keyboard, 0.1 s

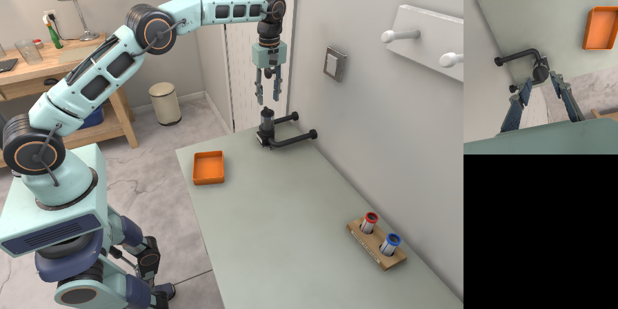R 91 485 823, 0 100 0, -95 -1 -31, 48. Base. Camera 697, -5 67 74, 100 8 0

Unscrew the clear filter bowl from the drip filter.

> f10 w1 x20
